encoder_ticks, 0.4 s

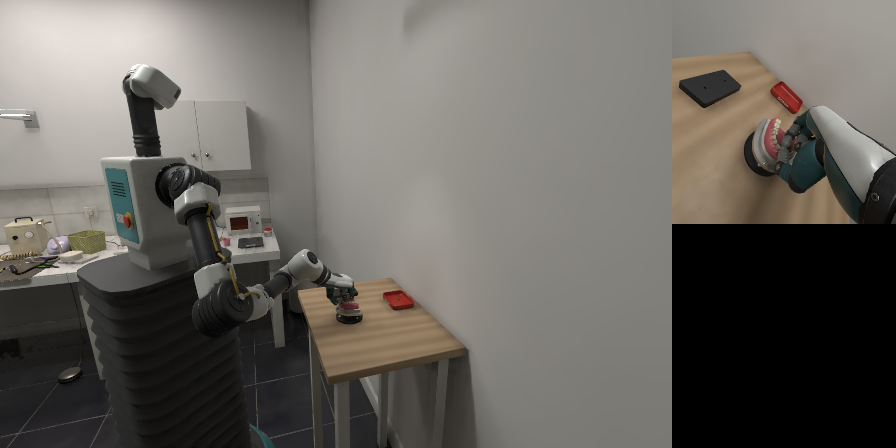R joints -30 42 121 -6 -56 62, 349 -409 920, 17 -8 -98, 88 -44 19, 0, tips 17 37 106, 19 53 107, 6 45 65, -10 42 58, -22 41 53. Torso joints 441. Base. Camera -430 -959 1441, 78 58 -25, 59 -81 -2
1707,2525,3426,1983,1415,2753,0,17,37,106,19,53,107,6,45,65,-10,42,58,-22,41,53,441,0,0,2048

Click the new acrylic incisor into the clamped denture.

1703,2531,3430,1985,1413,2760,0,18,41,104,19,50,106,6,45,65,-10,42,58,-22,41,53,441,0,0,2048
